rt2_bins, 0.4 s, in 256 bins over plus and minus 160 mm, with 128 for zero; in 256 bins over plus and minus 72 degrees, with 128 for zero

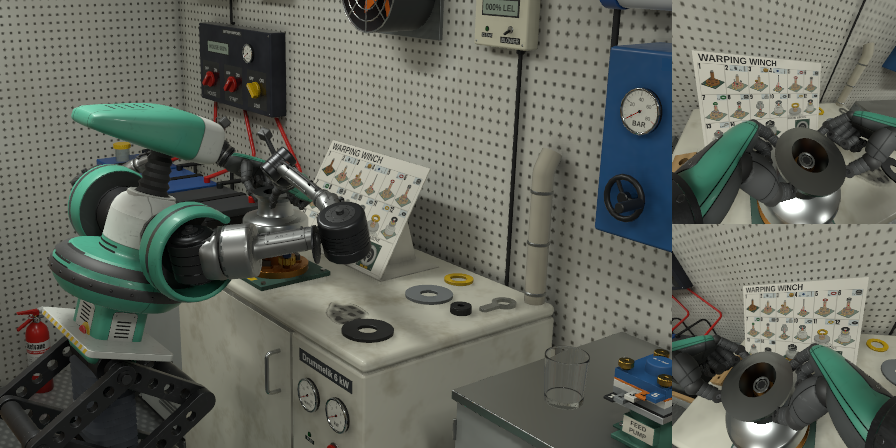R 478 65 1005, -1 69 -72, 100 -1 -2, 30, tips 11 16 124, 13 79 125, 6 45 65, -10 43 58, -21 41 52. L 477 142 1004, -2 -71 -70, -100 1 2, 30, tips 12 -17 124, 13 -78 125, 7 -45 63, -10 -43 56, -22 -41 51. Base. Camera -661 -1765 1595, 55 78 -29, 82 -58 0

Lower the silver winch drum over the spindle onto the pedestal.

0 128 128 120 128 128 128 216 128 129 128 128 127 128 128 128 128 128 128 128 128 128 128 129 128 119 128 128 128 215 128 128 128 128 128 128 128 128 128 128 128 128 128 128 128 128 128 128
